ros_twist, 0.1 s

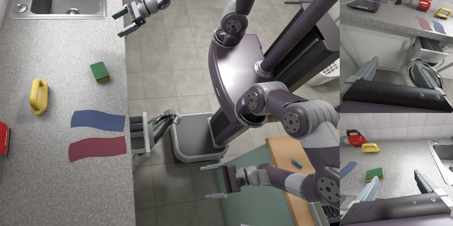R 544 -299 1070, 88 13 -47, 19 -98 10, 94. L 242 408 931, 87 -4 -49, -3 -100 2, 94. Camera 479 444 1717, -16 -40 -90, -98 14 11

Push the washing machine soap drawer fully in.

right_twist: {linear: {x: 0.001, y: 0.000, z: -0.006}, angular: {x: 0.00, y: 0.00, z: 0.00}}
right_gripper: {position: 0.094}
left_twist: {linear: {x: 0.000, y: 0.001, z: 0.001}, angular: {x: 0.00, y: 0.00, z: 0.01}}
left_gripper: {position: 0.094}
